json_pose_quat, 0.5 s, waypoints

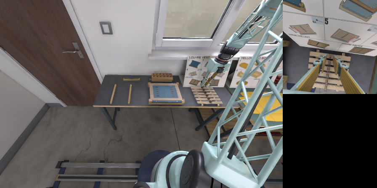R 707 -393 79, 0 0 -100, -1 -100 0, 30. Base. Head 0 50. Camera 56 210 707, 64 0 -77, 0 -100 0
{"arm": {"position": [0.707, -0.393, 0.079], "rotation": [0.000, 1.000, -0.004, 0.000], "gripper": 0.030}, "base": [0.000, 0.000, 0.000], "head": [0.000, 0.877]}

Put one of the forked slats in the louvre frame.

{"arm": {"position": [0.707, -0.396, 0.049]}}
